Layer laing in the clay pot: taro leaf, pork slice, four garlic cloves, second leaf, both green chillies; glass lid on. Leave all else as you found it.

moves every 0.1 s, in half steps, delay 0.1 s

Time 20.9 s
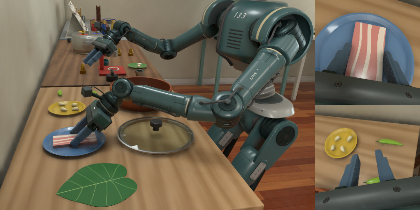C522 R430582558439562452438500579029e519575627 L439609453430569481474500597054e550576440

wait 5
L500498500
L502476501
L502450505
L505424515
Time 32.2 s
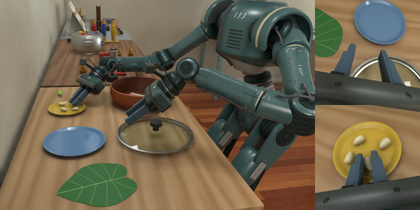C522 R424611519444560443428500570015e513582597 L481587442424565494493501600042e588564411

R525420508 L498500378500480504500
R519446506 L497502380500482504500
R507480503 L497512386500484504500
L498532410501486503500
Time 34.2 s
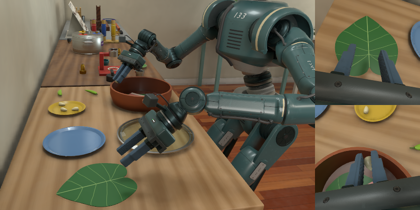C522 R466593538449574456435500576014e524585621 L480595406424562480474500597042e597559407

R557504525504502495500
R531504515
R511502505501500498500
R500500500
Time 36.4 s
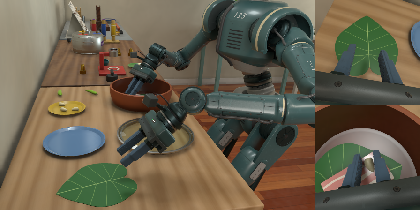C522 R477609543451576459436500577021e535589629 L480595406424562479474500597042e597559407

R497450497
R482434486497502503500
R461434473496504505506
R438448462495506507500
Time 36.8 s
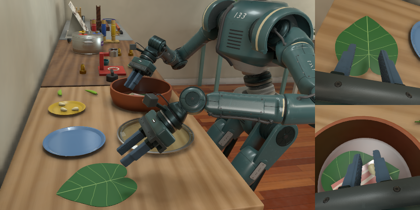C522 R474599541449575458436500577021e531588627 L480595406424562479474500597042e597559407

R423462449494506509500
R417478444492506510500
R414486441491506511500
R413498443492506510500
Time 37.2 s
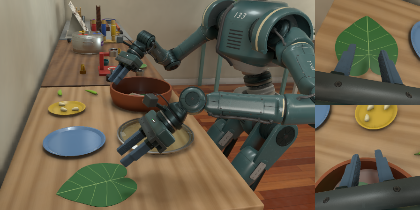C522 R458592530443570457440500580027e522586615 L480595406424562479474500597042e597559407

R417508444494506510500
R436524457494506509500
R456534471495504507500
R477526486
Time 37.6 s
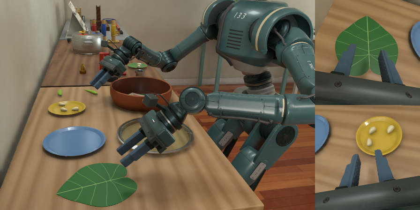C522 R443595520437565457443500582027e517585603 L480595406424562479474500597042e597559407

hold
R500502500
hold
hold
hold
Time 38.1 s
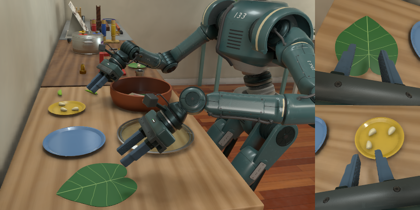C522 R441597519437564456443500582027e517586601 L480595406424562479474500597042e597559407

R500500500e496494505
Re484478517
Re473464528
R500500500e471458529
Re472456527
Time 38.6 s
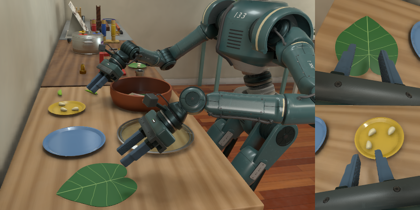C522 R441597519436564457443500582027e514582604 L480595406424562479474500597042e597559407

Re478462521
hold
hold
hold
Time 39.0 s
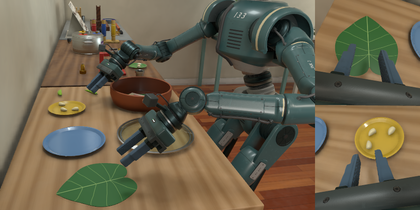C522 R441597519436564457444500583027e510575608 L480595406424562479474500597042e597559407

hold
R478510485
R456522469
R441536459
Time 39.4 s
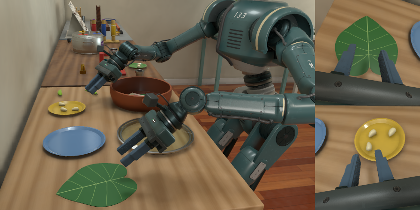C522 R438599517436564457444500583027e510575607 L480595406424562479474500597042e597559407

R440546461
R457550472
R478546485
R493534495
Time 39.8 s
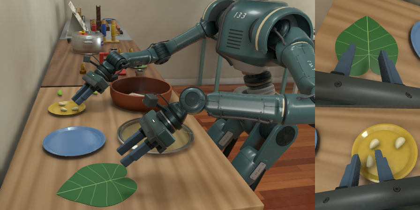C522 R428608511437564457443500582027e508574595 L480595406424562479474500597042e597559407

R498520499500500500495
R500510500
R500506500500502500495
hold
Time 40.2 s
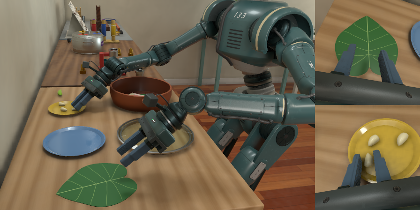C522 R428612510437564457443500582019e508575593 L480595406424562479474500597042e597559407

R500500500500500500495
hold
R500500500500500500495
hold
R500500500500500500495
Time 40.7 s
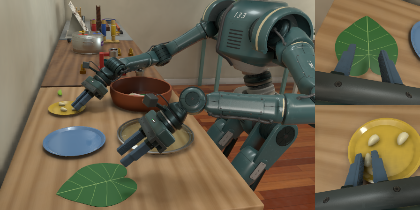C522 R428612510436564457444500583016e508576593 L480595406424562479474500597042e597559407

hold
R500496500
R502476501
R505452504
R514430508
R523424512
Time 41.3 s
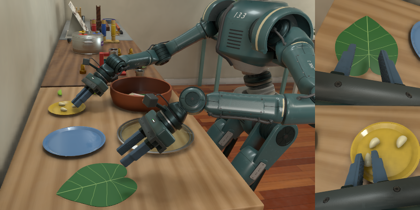C522 R428608511436564457444500583016e508574594 L480595406424562479474500597042e597559407

R518448509
R507480505
hold
hold
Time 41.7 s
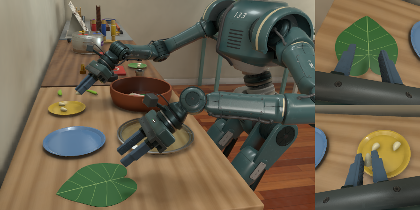C522 R431597512436564457444500583016e506572598 L480595406424562479474500597042e597559407

R518482514501500498504
R540466529504500495500
R565470548505500493500e506492561
R581486561506498490500
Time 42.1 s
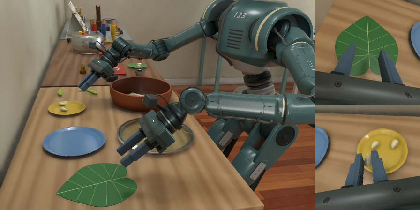C522 R435593515437565458444500583015e507572602 L480595406424562479474500597042e597559407

R591500569507498488500
R594502571509498489500
R594508571509498489500
R594512571510500487500
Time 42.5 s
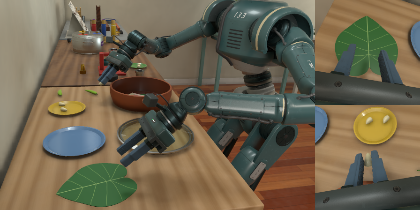C522 R453591528442571460443500582015e511571617 L480595406424562480474500597042e597559407

R592518570510500487500
R591526567509498489500
R583542562506498490500
R568556551504500491500
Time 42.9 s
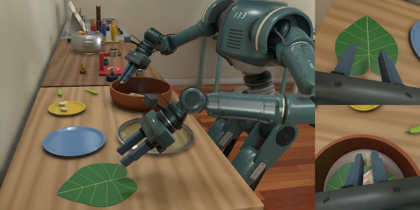C522 R472594543448578464443499582015e519571632 L480595406424562480474500597042e597559407

R541560532503500493500
R517554511
R504540502
R500528500
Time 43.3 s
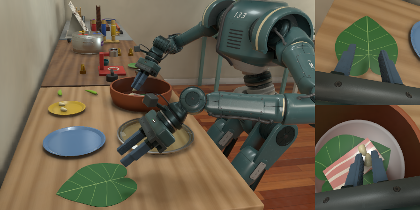C522 R482605550452581466442500582015e527572640 L480595406424562479474500597042e597559407

hold
R500504500500500500510
R500502500500500500507
hold
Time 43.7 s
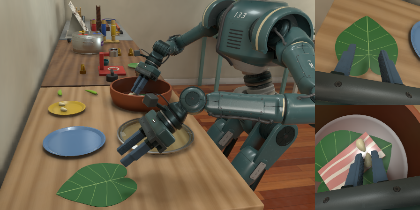C522 R482609550452581466442500582018e528573640 L480595406424562479474500597042e597559407

hold
hold
hold
R499470497
R493442495499502502500
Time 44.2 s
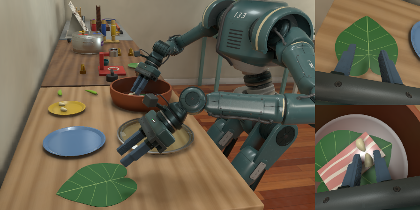C522 R482609550452581466442500582023e528573640 L480595406424562479474500597042e597559407

R472428480498506504500e460486471
R449434462498510506508e446492446
R428448445497512507500 L498500499
R416466436496514509500
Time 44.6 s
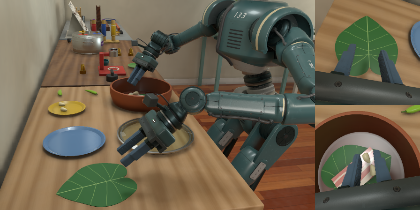C522 R476596546449579467446500584024e521571634 L480595406424562479474500597042e597559407

R409480433495516511500
R407488432494516510500
R407492432494516510500
R407498432493516512500
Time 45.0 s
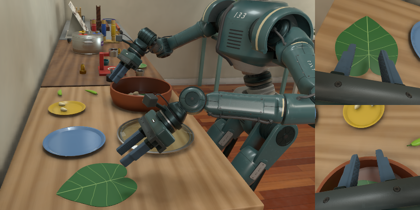C522 R458591532441575470455499589031e511572617 L480595406424562479474500597042e597559407

R407506432495516511500
R412518436496514509500e477482419
R429532447494512509500e478474442
R450544464495508507500e485476464
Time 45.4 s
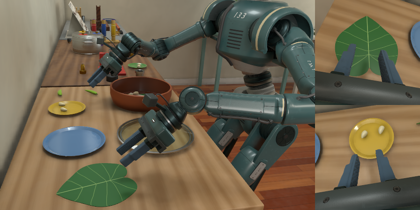C522 R439592518433570475465499594031e505570598 L480595406424562479474500597042e597559407

R474532483498504504500e492486482
R491514496499502502500e498494495
R500502500
hold
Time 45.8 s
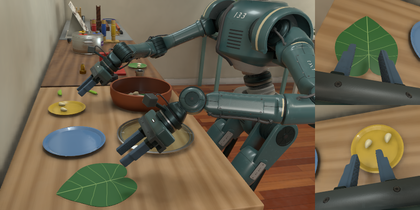C522 R432598513430567477469500595031e503567593 L480595406424562479474500597042e597559407

hold
hold
R475512492e491482485
R448522483e488474467
R427536477e491476442
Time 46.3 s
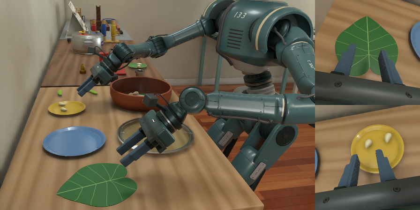C522 R431599513430567477469500595031e503565592 L480595406424562479474500597042e597559407

R428548475e497478432
R447550483e501484440
R471544491
R491534496
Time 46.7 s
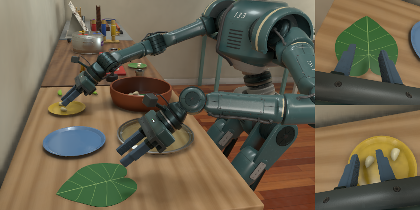C522 R417608509430567477469500595031e502561580 L480595406424562479474500597042e597559407

R498522499500500500495
R500510500
R500506500500500500495
R500502500500500500495
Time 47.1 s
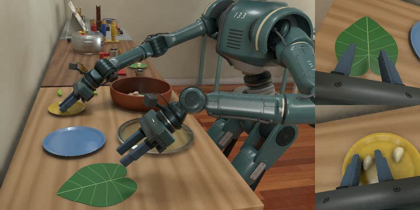C522 R416613509430567477469500595026e503562577 L480595406424562479474500597042e597559407

hold
R500502500500500500495
hold
hold
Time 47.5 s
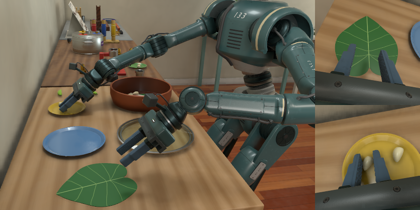C522 R416613509429567477469500595020e503562577 L480595406424562479474500597042e597559407

hold
R500502500500500500495
R500498500
R502478501
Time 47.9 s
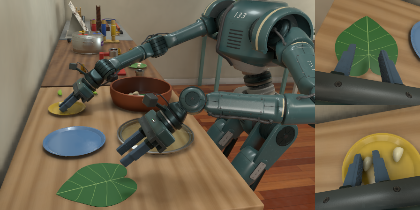C522 R416613509429567477469500595019e503562577 L480595406424562479474500597042e597559407

R505452504500500500505
R516426509
R523420512
R518444509500500500505
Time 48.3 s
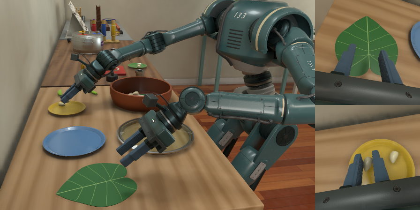C522 R418602510429567477469500595019e501560582 L480595406424562480474500597042e597559407

R507478503
hold
hold
R521482506501496498504
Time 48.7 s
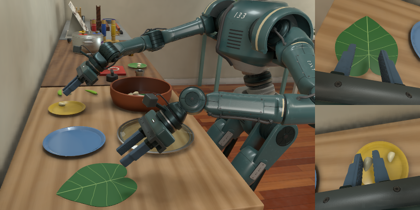C522 R420598510429567477469500595019e500558585 L480595406424562479474500597042e597559407

R548466515502492496500
R577468529504490495500
R597484533505488493500
R608498537506484491500
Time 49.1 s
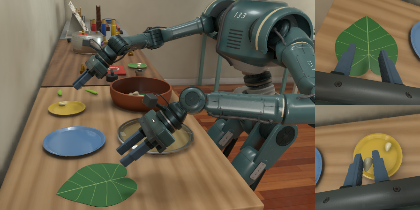C522 R431592514432569474464499593018e499557594 L480595406424562480474500597042e597559407

R612502537504482491500
R614506538505482489500e515502573
R612506537506482490500e515496564
R612508537506480490500
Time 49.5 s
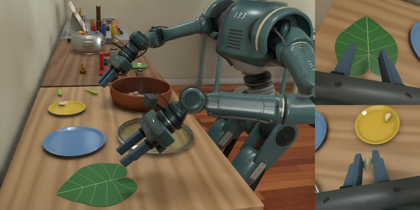C522 R454592521440573468452499588018e502559610 L480595406424562480474500597042e597559407

R612512537506480490500
R612518537506482490500
R610526536506484491500
R599542532506486491500
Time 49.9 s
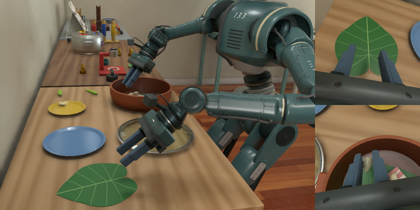C522 R477594529449578464441499581018e506559622 L480595406424562480474500597042e597559407

R581556529503488493500
R550560516502492494500e522518524
R521554506
R504542502
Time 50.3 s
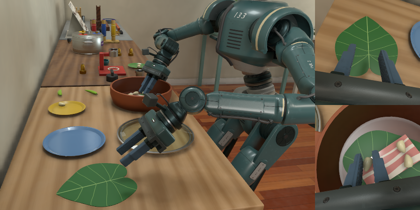C522 R491604533455581462435500576018e512563629 L480595406424561479474500597042e597559407

R502530501
R500514500
R500504500500500500510
R500502500500500500508
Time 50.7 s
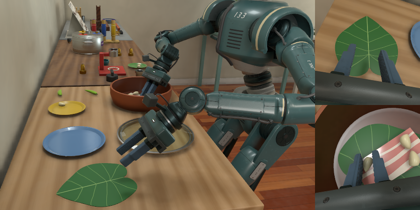C522 R491609533455581462435500576018e513566629 L480595406424562479474500597042e597559407

hold
hold
hold
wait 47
R498472499500502500500
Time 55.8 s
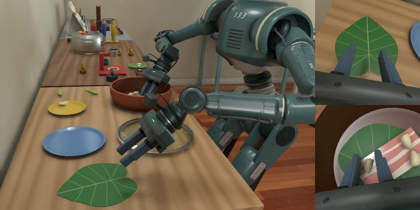C522 R491610533455581462435500576026e514566629 L480595406424562479474500597042e597559407

R490442498499504502500
R462428493498512504500
R432436487498520506500
R404452482497526507500e469478459
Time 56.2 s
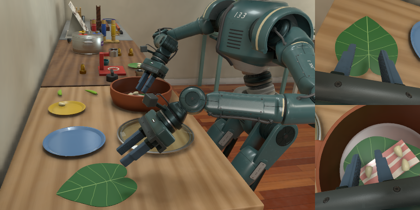C522 R486599533452580464440499580026e511563628 L480595406424562479474500597042e597559407

R390470479496530509500e471486454
R384482478495534511500e474494446
R384490478495536511500
R381492480495536513500
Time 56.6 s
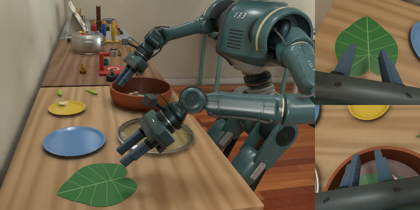C522 R463593528440575475459498591026e505560618 L480595406424562479474500597042e597559407

R381496480493534512500
R383502480494532510500
R387508480496530509500
R408524482496524509500e486484434
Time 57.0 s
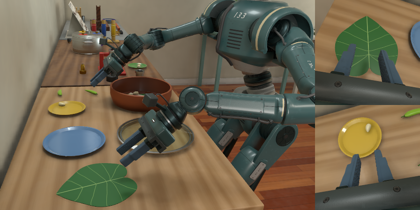C522 R439593525430570488482499598026e501560604 L480595406424562479474500597042e597559407

R434536486497518507500e488476450
R463526496e493486474
R486510498499504502500e498494488
hold
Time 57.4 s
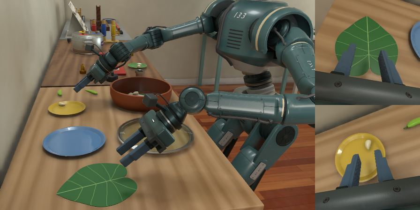C522 R427598522426567495493500600026e499556593 L480595406424562479474500597042e597559407

hold
R476512496e496488488
R448522494e495480470
R428534492
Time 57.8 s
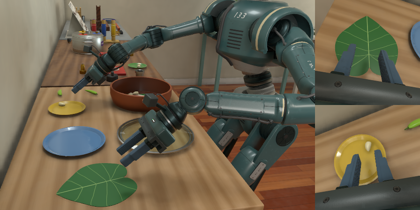C522 R424599522426567495494500600026e499555592 L480595406424562479474500597042e597559407

R428546492
R448552496
R473546498e507504462
R492534499e504500480
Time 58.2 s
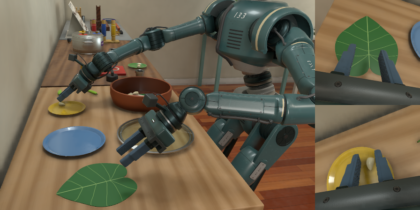C522 R411609521426567495494500600026e500555580 L480595406424562479474500597042e597559407

R496520498500500500495
R500512500
R500508500500500500495
R500502500500500500495
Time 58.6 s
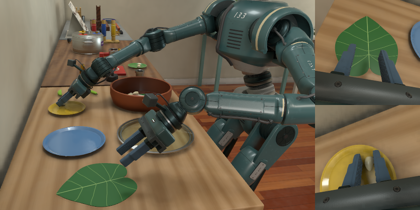C522 R411612521426567495494500600019e500556577 L480595406424562479474500597042e597559407

R500500500500500500495
R500500500500500500495
hold
R502500501500500500495
R502496501
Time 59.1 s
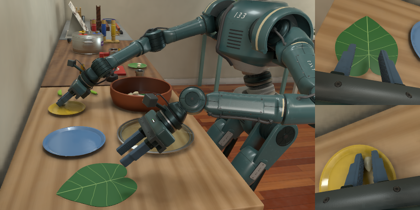C522 R411613521426567495494500600016e500556576 L480595406424562479474500597042e597559407

R502478501
R504454502
R516430504
R525422508
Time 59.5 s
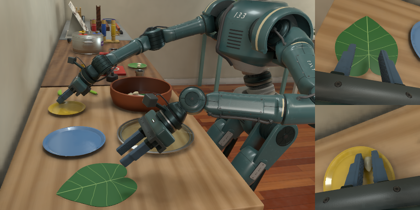C522 R411608521426567495494500600016e499554579 L480595406424562479474500597042e597559407

R521448506
hold
R500500500
hold
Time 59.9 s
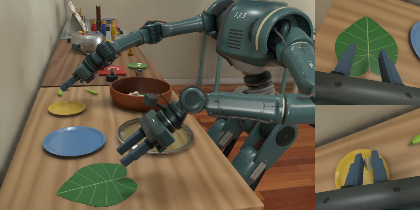C522 R415598522426567495494500600016e497549586 L480595406424562479474500597042e597559407

R504496502500498500504
R519482506
R541468510501496498500
R571470516502494494500
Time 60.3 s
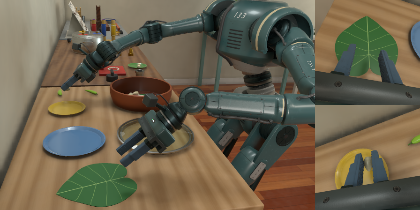C522 R416596523426567495493500600016e497549588 L480595406424562479474500597042e597559407

R594484523503490493500
R606496526503490493500
R608502527501488492500
R608506527502488490500e510496560
